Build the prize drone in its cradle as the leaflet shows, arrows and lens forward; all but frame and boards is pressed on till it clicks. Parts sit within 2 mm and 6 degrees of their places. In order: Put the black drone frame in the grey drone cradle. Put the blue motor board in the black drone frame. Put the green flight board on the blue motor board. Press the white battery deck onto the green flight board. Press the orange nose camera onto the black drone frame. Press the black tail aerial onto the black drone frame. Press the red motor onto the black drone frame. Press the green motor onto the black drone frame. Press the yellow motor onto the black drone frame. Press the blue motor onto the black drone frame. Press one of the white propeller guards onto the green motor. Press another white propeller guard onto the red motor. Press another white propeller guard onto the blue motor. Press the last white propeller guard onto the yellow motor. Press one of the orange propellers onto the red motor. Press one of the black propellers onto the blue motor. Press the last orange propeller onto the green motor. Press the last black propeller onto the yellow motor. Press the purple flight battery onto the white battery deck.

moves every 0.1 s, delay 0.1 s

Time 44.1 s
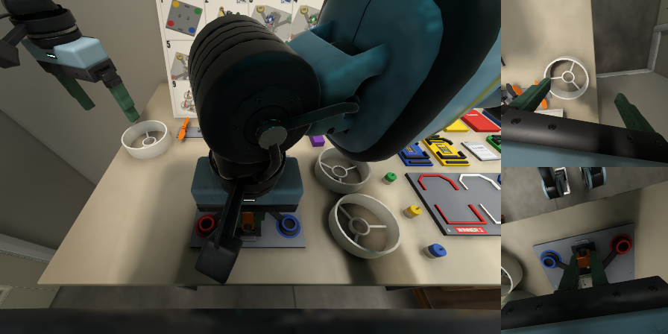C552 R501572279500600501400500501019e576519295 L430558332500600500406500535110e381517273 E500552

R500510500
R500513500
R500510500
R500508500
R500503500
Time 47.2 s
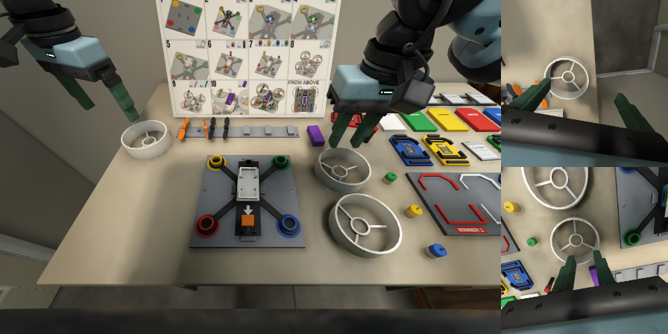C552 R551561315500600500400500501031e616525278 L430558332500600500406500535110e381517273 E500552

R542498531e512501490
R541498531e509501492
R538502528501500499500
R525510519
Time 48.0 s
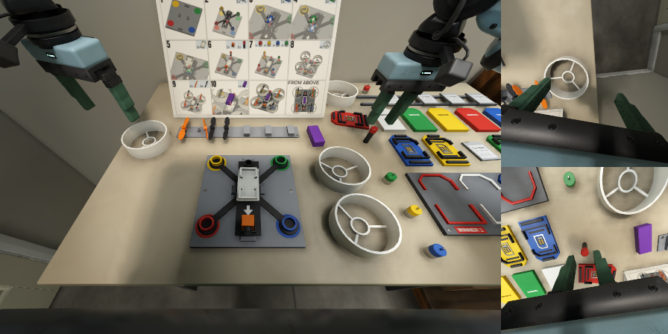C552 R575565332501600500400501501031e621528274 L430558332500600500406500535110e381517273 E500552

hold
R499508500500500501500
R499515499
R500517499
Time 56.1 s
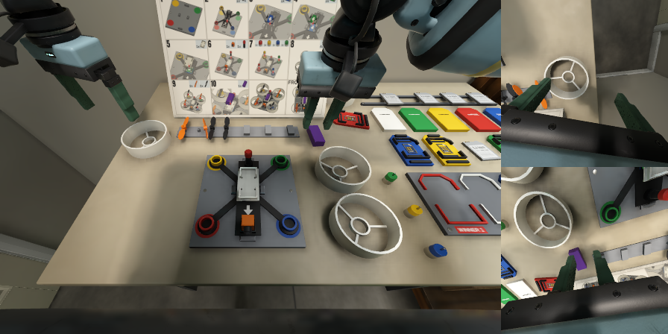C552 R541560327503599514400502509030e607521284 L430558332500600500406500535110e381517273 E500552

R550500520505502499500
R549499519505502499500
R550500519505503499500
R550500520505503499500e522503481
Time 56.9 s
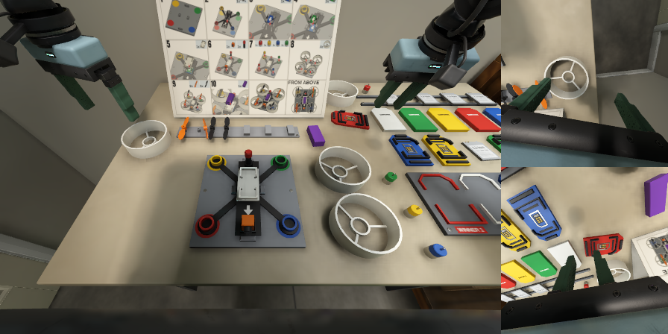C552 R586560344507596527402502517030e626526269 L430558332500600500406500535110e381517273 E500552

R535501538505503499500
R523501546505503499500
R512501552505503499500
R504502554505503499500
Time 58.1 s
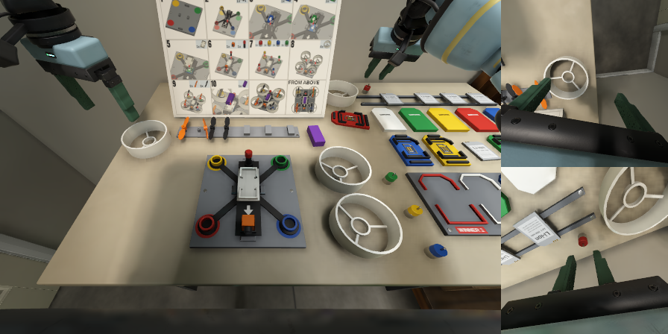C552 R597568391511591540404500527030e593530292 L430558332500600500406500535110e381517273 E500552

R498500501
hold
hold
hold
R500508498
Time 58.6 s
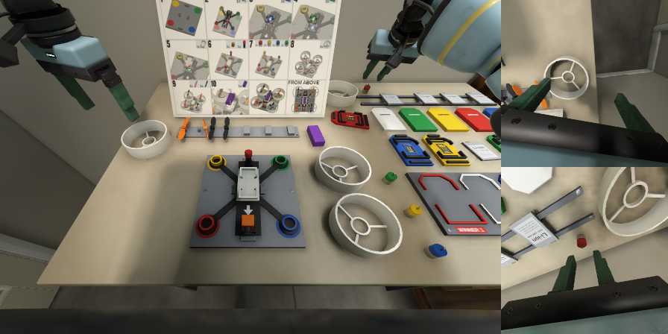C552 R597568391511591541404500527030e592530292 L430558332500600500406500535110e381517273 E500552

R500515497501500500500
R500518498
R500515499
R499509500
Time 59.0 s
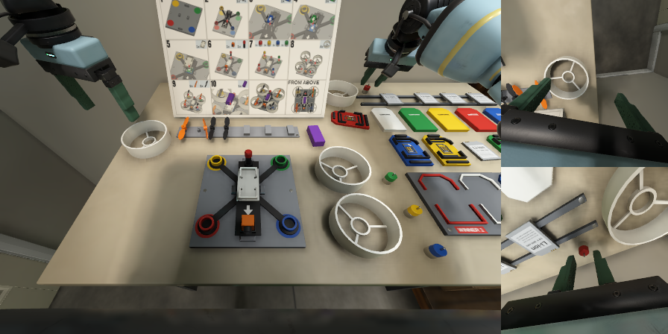C552 R597574390511590541404500527030e597533291 L430558332500600500406500535110e381517273 E500552

R500504500
R500501500
R500501500500500500470
R500500500
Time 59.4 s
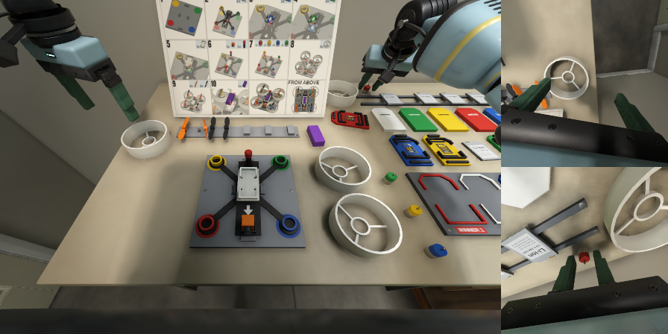C552 R597575390511590541404500527030e597534291 L430558332500600500406500535110e381517273 E500552

hold
hold
R500499500
R500492500
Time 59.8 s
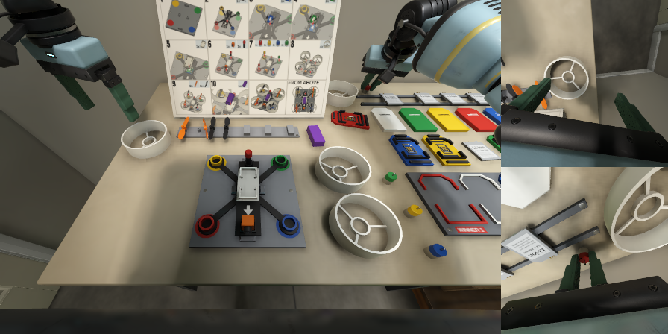C552 R597575390512590541404500527016e597534291 L430558332500600500406500535110e381517273 E500552

R499483499
R494475494500497500500
R487471488500494500500
R478477479500492500500
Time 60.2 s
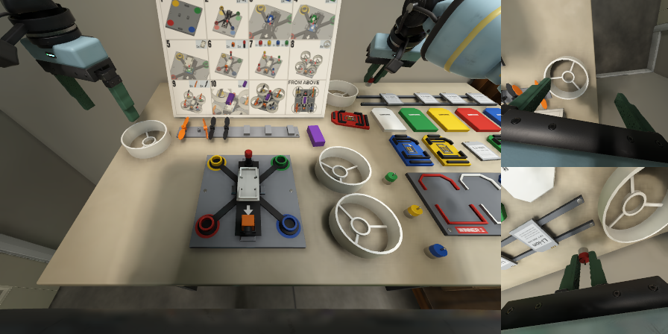C552 R594565387510590542403500522016e600529289 L430558332500600500406500535110e381517273 E500552

R471487472499492500500
R467495467499491500500e526495484
R464498464499490501500
R462500462499490501500
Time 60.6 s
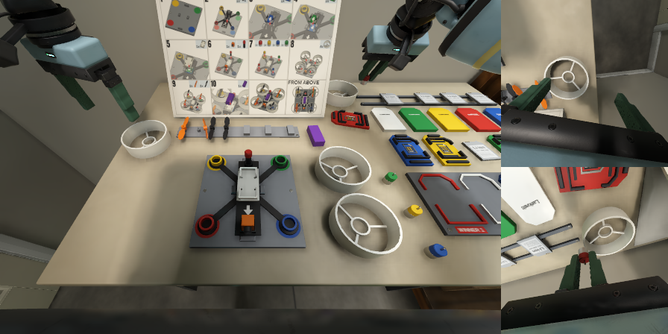C552 R580562374504590543400500509016e611527282 L430558332500600500406500535110e381517273 E500552

R461500463499490500500
R462500464499490500500
R461500463500490501500
R462500463500491501500
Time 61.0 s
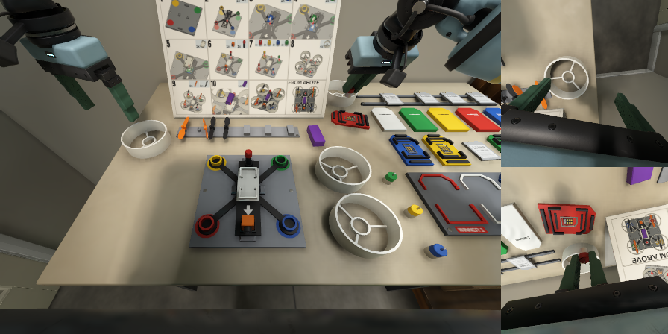C552 R563562358498590543400500494016e616527279 L430558332500600500406500535110e381517273 E500552

R462501462499490500500
R461500462499490500500
R462500463499490500500
R461500463499490500500e493493504
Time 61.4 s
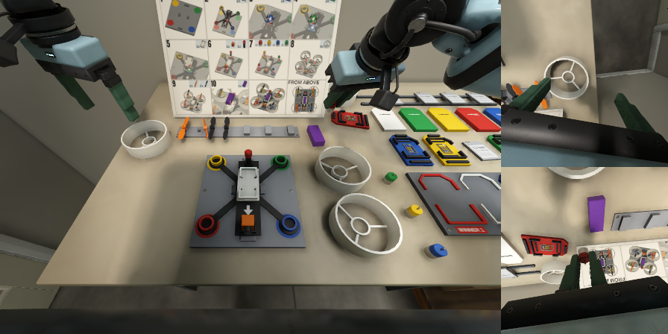C552 R546562341492590542402501479016e615527279 L430558332500600500406500535110e381517273 E500552

R462500463499490501500
R462501463500490501500
R462501463500490500500
R462500463499491500500
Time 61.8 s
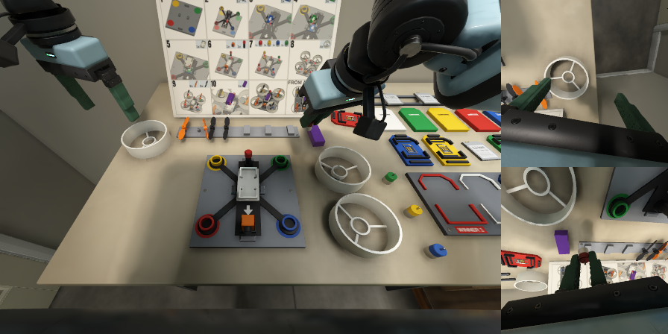C552 R529562325485590540406501465016e610524282 L430558332500600500406500535110e381517273 E500552

R462499463499491500500
R463500463500490500500
R463500463500490500500e476490511
R463500463499490500500
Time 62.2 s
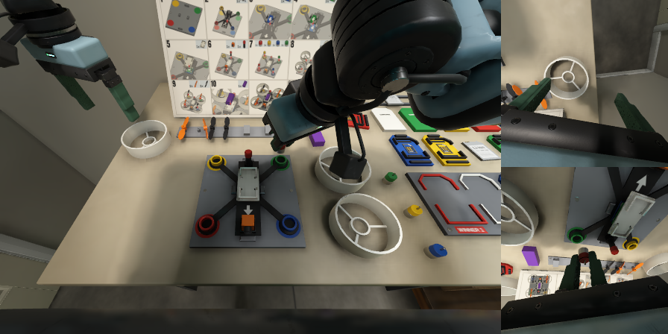C552 R512562309480590538412501452016e600521287 L430558332500600500406500535110e381517273 E500552

R463500462499490500500
R463500463500490501500
R463500463500490501500
R463502463500490500500
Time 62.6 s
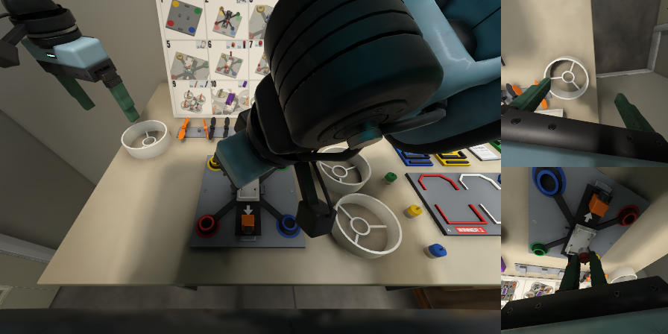C552 R495562293474590534421500439016e585518292 L430558332500600500406500535110e381517273 E500552

R464505464500491500500
R473511473499493500500
R485518485499495500500
R494516494500497501500
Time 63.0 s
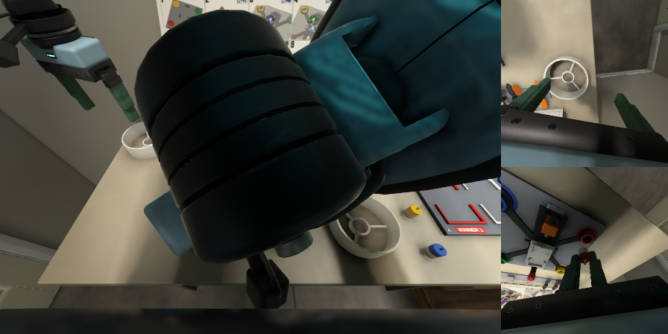C552 R484567281471591531428500431016e571518295 L430558332500600500406500535110e381517273 E500552

R498508498e498500500
Re500497499
hold
R500500500
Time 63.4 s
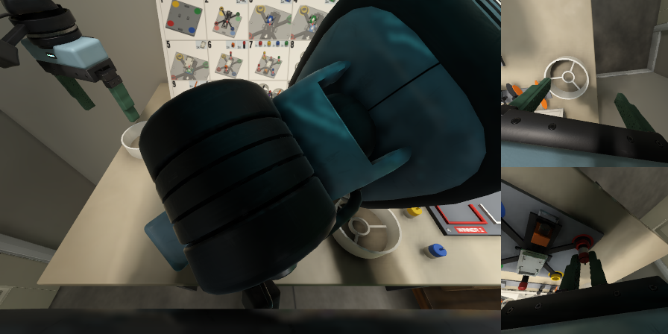C552 R483569280470590531428500430016e570518295 L430558332500600500406500535110e381517273 E500552

hold
hold
R500502501
R499504501
R499504501
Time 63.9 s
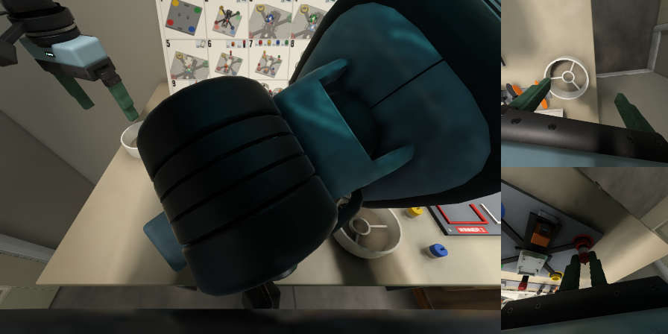C552 R483569281470590531428500430016e570519295 L430557332500600500406500535110e381517273 E500552

R500504500
R500506500
R500508500
R500510500
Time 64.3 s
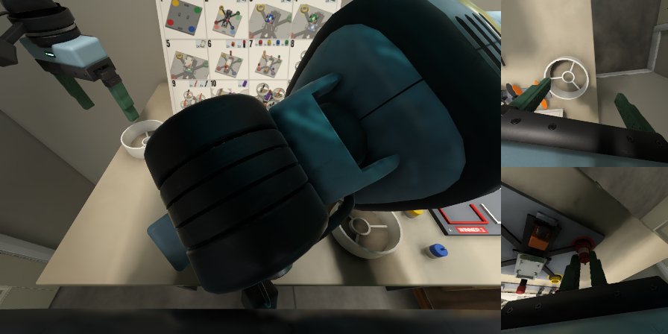C552 R483572281470590531428500430016e569520296 L430557332500600500406500535110e381517273 E500552

R500511500
R501511500499500499500
R500509500
R500504500
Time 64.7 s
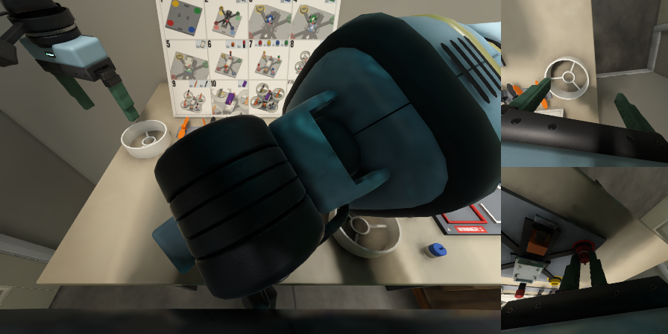C552 R483573281469590532428500430016e570521296 L430557332500600500406500535110e381517273 E500552

R500499500
R500498500
hold
hold
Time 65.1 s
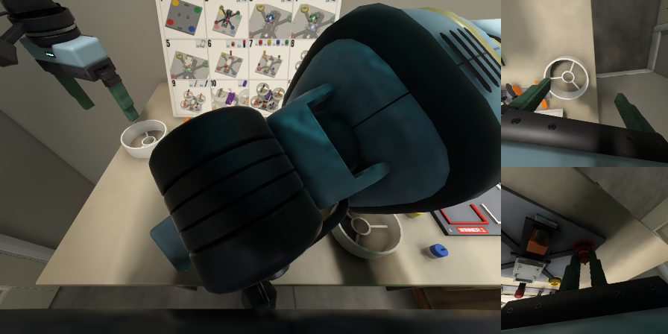C552 R483572281470591530428500430016e569520296 L430557332500600500406500535110e381517273 E500552

hold
R500501500
R500502500500500500516
hold
hold
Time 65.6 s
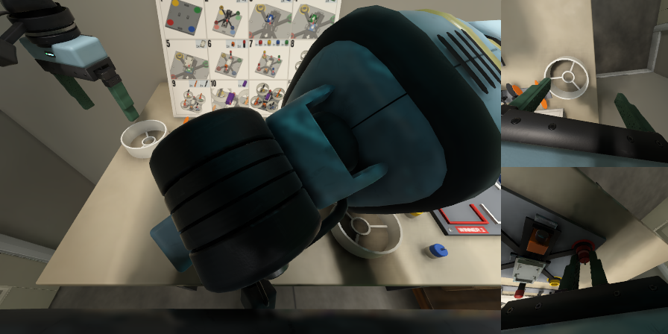C552 R483573281470591530428500430031e569521296 L430557332500600500406500535110e381517273 E500552

hold
R500497500
R500484500
R503473501
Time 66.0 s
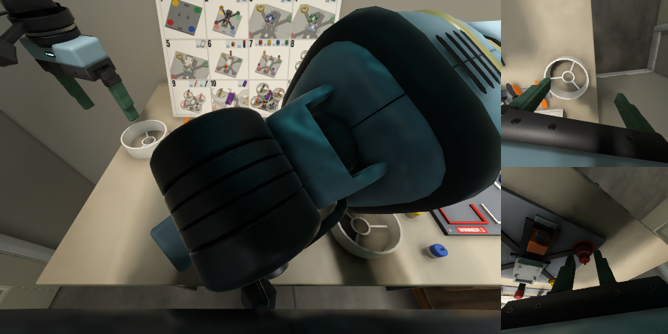C552 R483572281470591530428500430032e570519295 L430557332500600500406500535110e381517273 E500552

R517478505498504499500
R533488509496508498500
R544496512494511497500
R550499513493512497500e547504490
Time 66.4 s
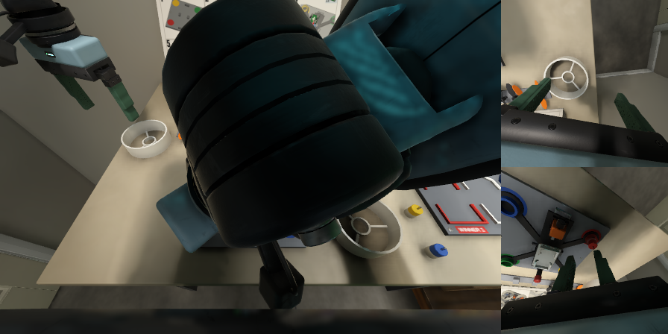C552 R493563283475592529423499436032e582517293 L430557332500600500406500535110e381517273 E500552

R551500514493512497500e548504486
R552500514493513497500e549506483
R552500514493513497500e547507480
R552500513494512496500e544507478
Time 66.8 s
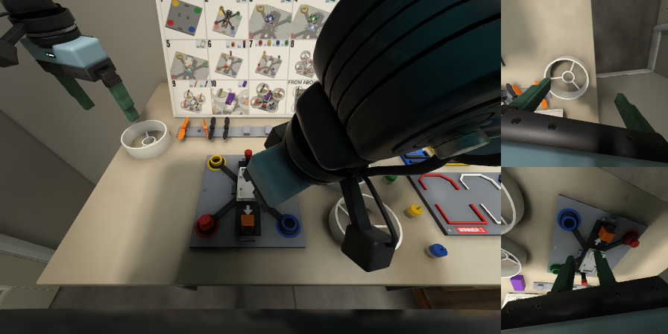C552 R516563289483596523412496453032e604520285 L430558332500600500406500535110e381517273 E500552

R551500513494512496500e541507476
R551500514493513497500
R551500514493513497500
R552499514493513496500
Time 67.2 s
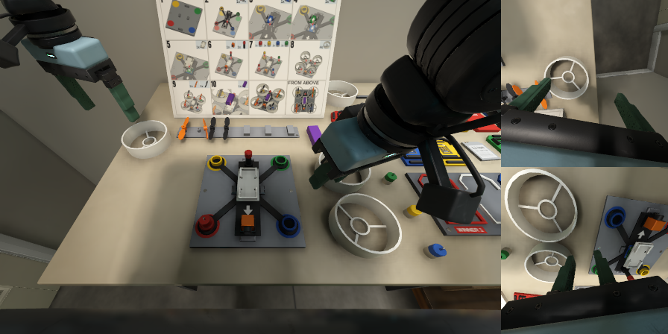C552 R539563295491598515404495471032e621524274 L430558332500600500406500535110e381517273 E500552

R552499513494512496500e526504473
R551500513494512497500
R550501513493513497500
R547504513494512497500
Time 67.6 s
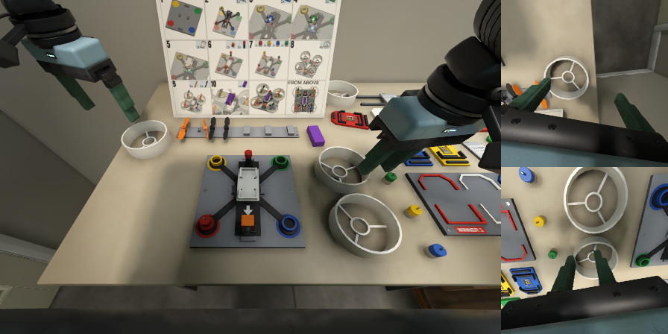C552 R564563301497600504400498492032e631528262 L430558332500600500406500535110e381517273 E500552

R532511509496508497500
R516517504498504498500
R504513501499502499500
R501505501
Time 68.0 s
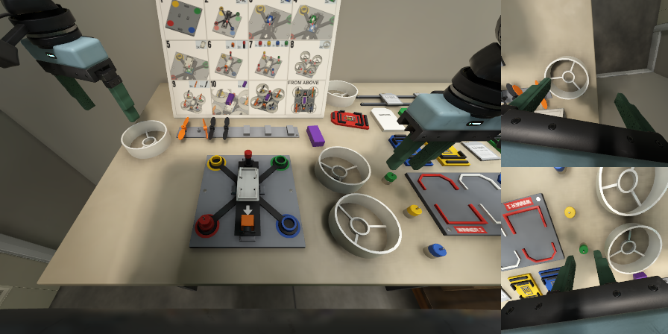C552 R574568303500600500400500501032e634531258 L430558332500600500406500535110e381517273 E500552

hold
hold
R499507499
R498515499500499500500
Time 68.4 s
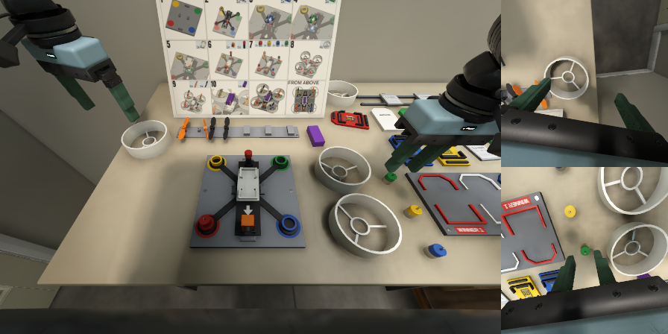C552 R574569303500600500400500501032e634532258 L430558332500600500406500535110e381517273 E500552

R499517499
R500514500e503502497
R500509500
R500504500
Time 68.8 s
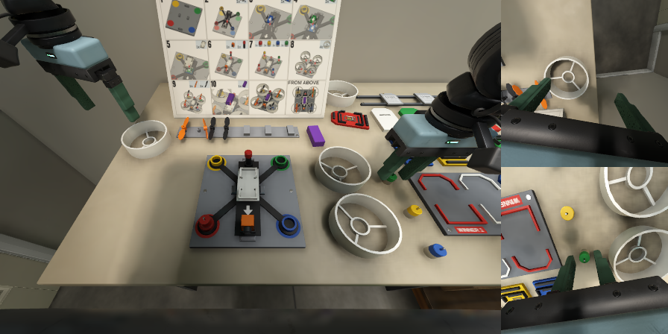C552 R573576303500600500400500500032e635533258 L430558332500600500406500535110e381517273 E500552

hold
hold
R500500500500500500468
hold
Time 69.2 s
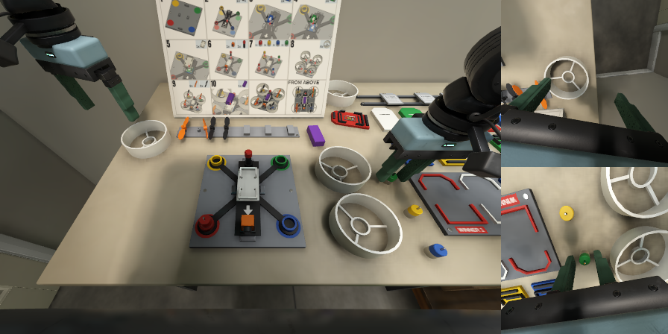C552 R573576303500600500400500500030e635533258 L430558332500600500406500535110e381517273 E500552

hold
hold
R500499500
R500492500
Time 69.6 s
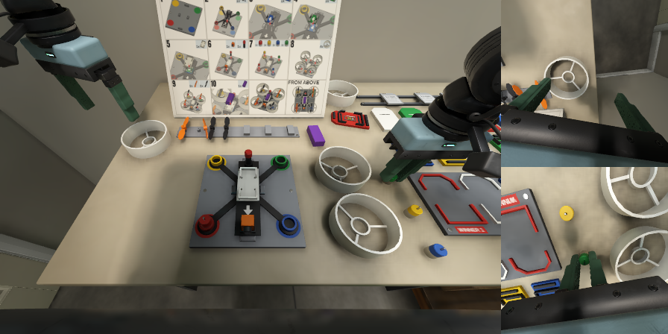C552 R573576303500600500400500500016e635533258 L430558332500600500406500535110e381517273 E500552

R499483500
R493476501
R486473503
R473478506
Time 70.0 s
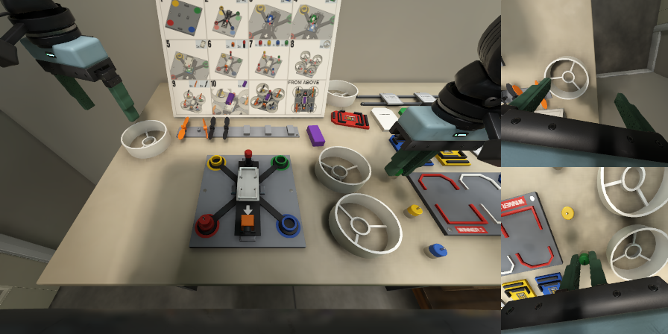C552 R571568303500600500400500500016e632529261 L430558332500600500406500535110e381517273 E500552

R461486508e475486529
R456494509
R455498509
R454500509
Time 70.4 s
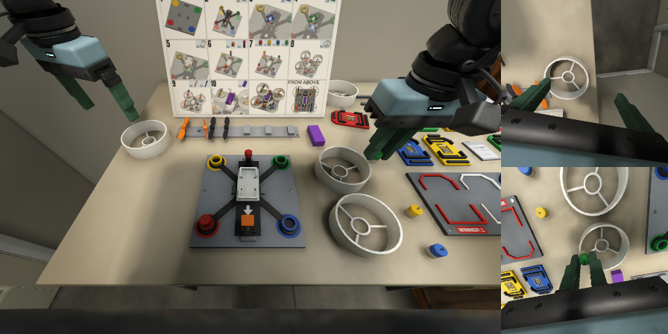C552 R555563307501600500400501500016e620524275 L430558332500600500406500535110e381517273 E500552

R454500509
R454501509e463492524
R454501509
R455504509
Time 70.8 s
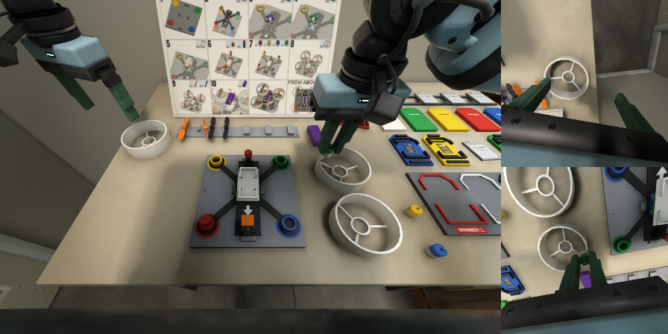C552 R534563311501600500400501500016e603522286 L430558332500600500406500535110e381517273 E500552

R459509508
R473514506
R487517503
R496512501
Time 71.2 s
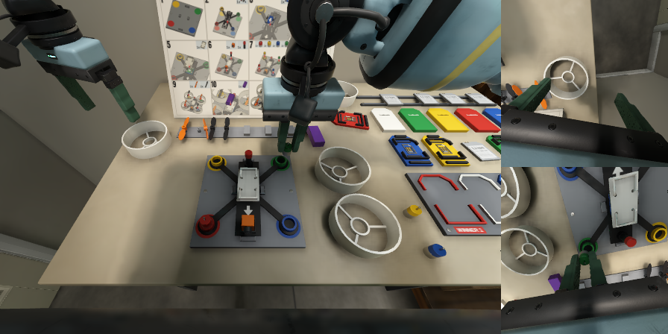C552 R519569315501600500400501500016e592525292 L430558332500600500406500535110e381517273 E500552

R499505500
hold
hold
hold
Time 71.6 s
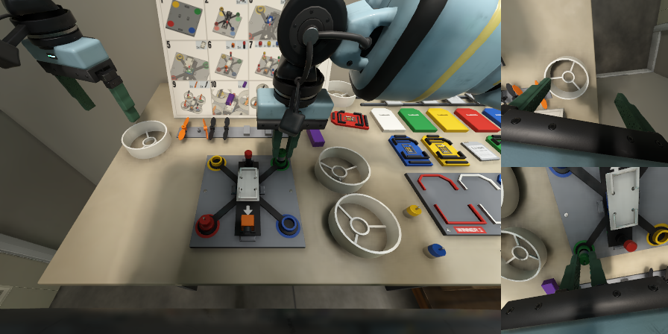C552 R519571315500600501400500500016e592525292 L430558332500600500406500535110e381517273 E500552

R501500500
R501502500
R500506500
R500510500
R500512500
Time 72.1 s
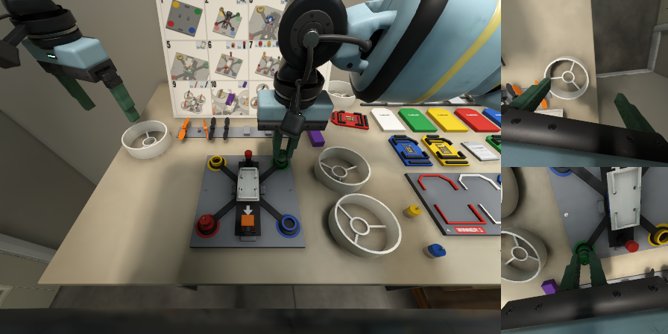C552 R519572315500600500400500500016e592527292 L430558332500600500406500535110e381517273 E500552

R500512500
hold
hold
R500503500e500498500
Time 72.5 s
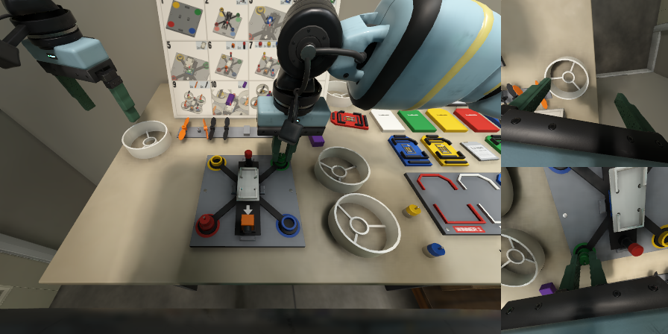C552 R519574315500600501400500500016e592527292 L430558332500600500406500535110e381517273 E500552

R500498500e500495499
R500497500
hold
hold
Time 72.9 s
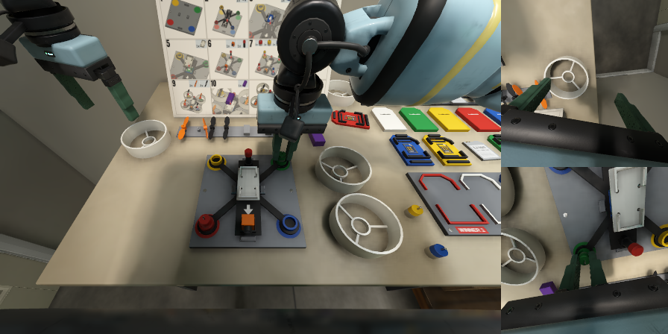C552 R519573315501600501400501500016e592526292 L430558332500600500406500535110e381517273 E500552

hold
R500501500
R500502500499501500516
hold
hold
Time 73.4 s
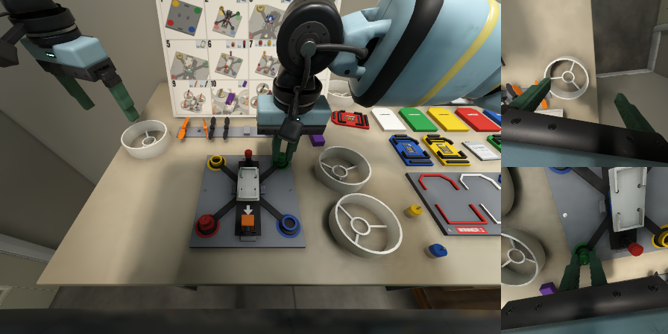C552 R519573315501600500400501501030e592526292 L430558332500600500406500535110e381517273 E500552

hold
R500498500
R500485500
R502473499
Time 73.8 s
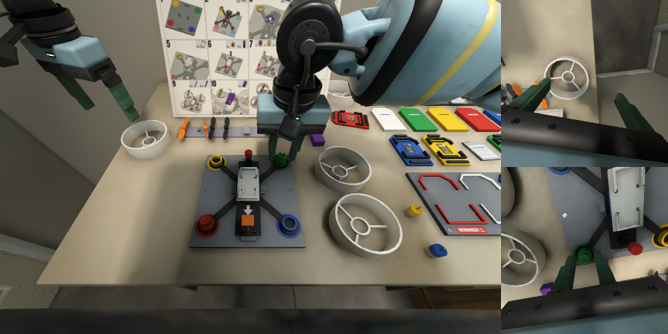C552 R519571314501600500400501501032e592525292 L430558332500600500406500535110e381517273 E500552

R514477493
R527488486
R538495481
R542497479e542500478
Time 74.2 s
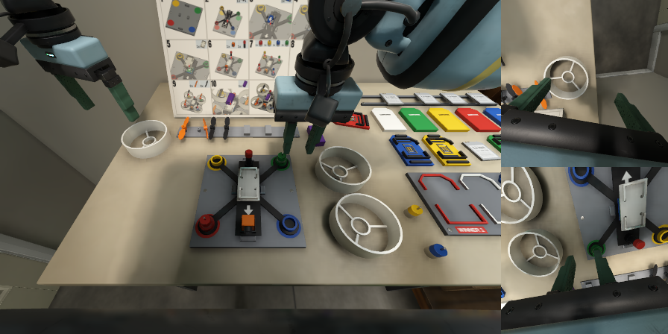C552 R529564309500600500400500501032e602523287 L430558332500600500406500535110e381517273 E500552

R544498478500499500500e542500474
R544499477
R544500477
R544499478
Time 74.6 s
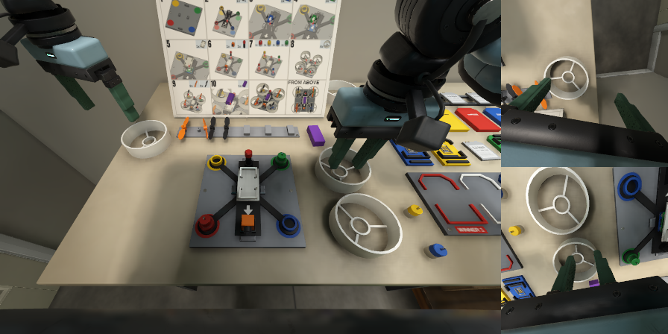C552 R549563299500600500400500500032e620524274 L430558332500600500406500535110e381517273 E500552

R544499478
R544500478e534506459
R543502478
R539504480
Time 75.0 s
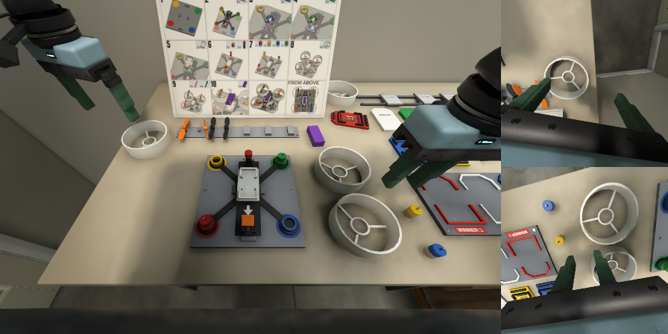C552 R568564289500600500400500500032e635528256 L430558332500600500406500535110e381517273 E500552

R526511487500500499500
R512516494
R504512498
R501505500
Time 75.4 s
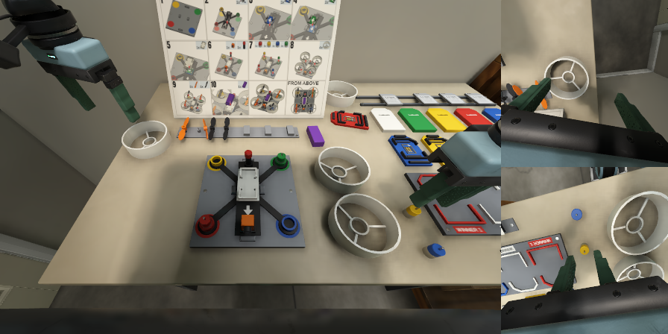C552 R575569285501600500400501500032e640532247 L430558332500600500406500535110e381517273 E500552

hold
hold
R499508500500501501500
R499515500
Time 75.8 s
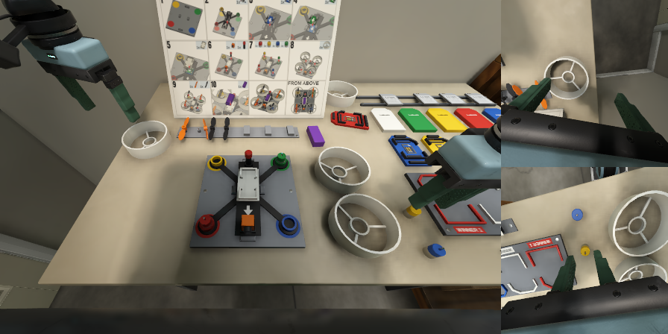C552 R575571285500600500400500501032e640533247 L430558332500600500406500535110e381517273 E500552

R499517499
R499514500
R500509500
R500504500
